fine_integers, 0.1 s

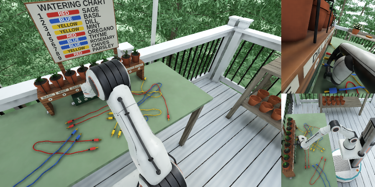R 746 -134 25, 39 -22 -90, -6 -98 21, 0, tips 23 52 154, 26 79 157, 9 64 89, -14 62 79, -31 60 71. Base. Head -33 44. Camera 11 112 721, 61 -39 -69, -54 -84 0
74605,-13390,2527,28634,-249,5865,0,2301,5199,15442,2580,7922,15726,945,6403,8887,-1443,6184,7882,-3136,5990,7144,0,0,0,-5712,7664

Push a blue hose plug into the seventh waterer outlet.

74957,-13354,2585,28636,-217,5886,30,2703,6799,14692,2930,6321,14775,945,6405,8939,-1471,6197,7811,-3113,5983,7155,5,-2,2,-5712,7672
